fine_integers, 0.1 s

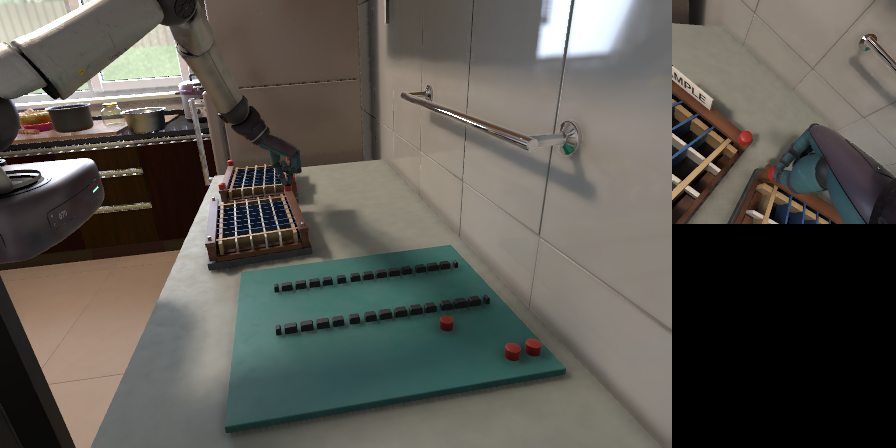R 484 468 96, 1 0 -100, 100 10 1, 0, tips 15 39 125, 17 52 126, 6 43 74, -9 40 65, -21 39 60. Base. Camera 490 -651 437, 10 91 -40, 99 -13 -6
48395,46766,9617,21117,23237,122,0,1470,3856,12539,1650,5185,12573,576,4309,7438,-945,4005,6549,-2093,3874,5957,0,0,0

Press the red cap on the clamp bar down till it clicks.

48250,46600,7976,21133,23244,6,0,1539,4500,12268,1800,4390,12324,676,4309,7139,-995,4055,6298,-2094,3874,5701,4,-2,-1
